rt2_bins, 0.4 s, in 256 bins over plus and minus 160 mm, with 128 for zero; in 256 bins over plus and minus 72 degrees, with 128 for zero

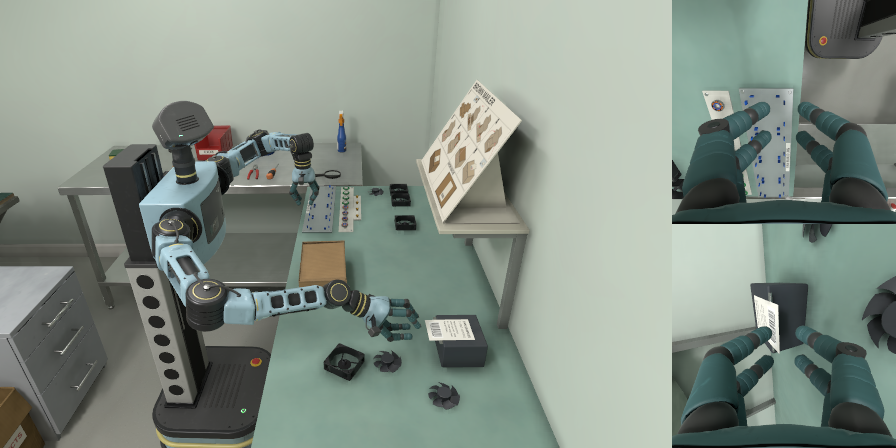R 710 -354 889, 88 3 -47, -47 -1 -88, 24, tips 18 -20 131, 19 20 131, -19 20 131, -19 -20 131. L 375 269 945, 0 0 -100, -100 0 0, 28, tips 19 22 131, 19 -22 131, -19 -22 132, -19 22 131. Base. Camera 578 -1252 1698, -5 87 -49, 100 4 -3

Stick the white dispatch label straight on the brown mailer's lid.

0 154 128 122 128 128 128 200 128 128 128 128 128 128 128 128 128 128 128 128 128 128 128 128 128 128 191 128 128 128 128 128 128 128 128 128 128 128 128 128 128 128
